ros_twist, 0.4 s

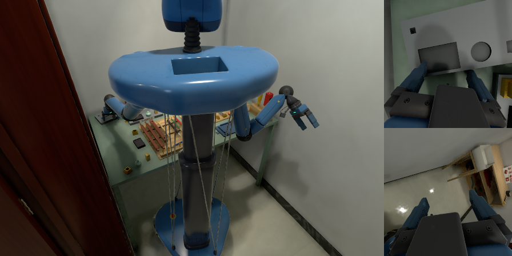R -1 -638 1090, -61 -47 -64, -71 -3 70, 94. L 638 543 830, 33 20 -92, 20 -97 -14, 93. Base. Camera -890 133 1851, 78 -11 -61, -15 -99 -1

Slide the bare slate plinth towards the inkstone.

right_twist: {linear: {x: 0.000, y: 0.000, z: 0.000}, angular: {x: 0.00, y: 0.00, z: 0.00}}
right_gripper: {position: 0.094}
left_twist: {linear: {x: -0.052, y: 0.000, z: -0.002}, angular: {x: 0.00, y: 0.01, z: 0.36}}
left_gripper: {position: 0.094}
cmd_vel: {linear: {x: 0.000, y: 0.001}, angular: {z: 0.003}}
